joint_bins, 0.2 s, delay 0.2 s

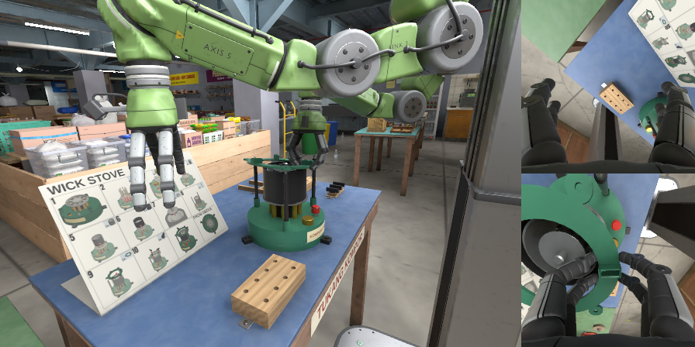R joints -42 -32 58 90 130 144 -18, 308 43 999, 0 14 -99, -100 -10 -1, 28, tips 19 -22 147, 18 22 147, -18 22 147, -18 -22 147. L joints 42 -20 86 45 122 145 -147, 385 472 1057, 0 0 -100, 68 -74 0, 126, tips 18 83 141, 18 -82 142, -18 -82 142, -18 83 142. Torso joints 838. Base. Camera 39 728 1186, 51 -81 -28, -85 -52 -4

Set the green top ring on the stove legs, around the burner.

121 127 137 122 114 135 126 18 128 128 128 128 128 128 128 128 128 128 128 128 128 128 128 128 128 128 128 255 128 128 128 128 128 128 128 128 128 128 128 128 128 128 128 128
